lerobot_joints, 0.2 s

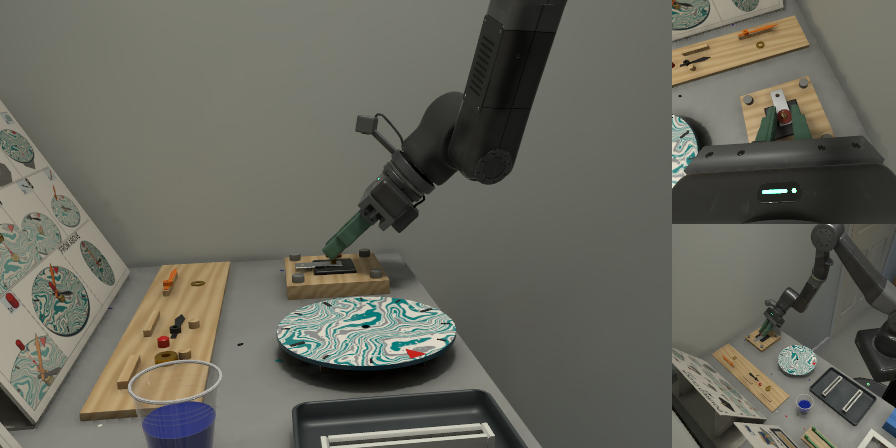R joints 34 60 97 -81 -38 -148, 619 -224 49, 66 29 -69, 40 -92 0, 21. Torso joints 492. Camera 183 490 275, 51 -83 -23, -86 -51 -3
{"j1.pos": 33.9, "j2.pos": 60.0, "j3.pos": 97.2, "j4.pos": -81.3, "j5.pos": -38.1, "j6.pos": -147.9, "grip.pos": 19, "t1.pos": 491.8}

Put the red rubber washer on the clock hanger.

{"j1.pos": 33.7, "j2.pos": 60.7, "j3.pos": 97.0, "j4.pos": -80.4, "j5.pos": -38.0, "j6.pos": -148.8, "grip.pos": 16, "t1.pos": 491.8}
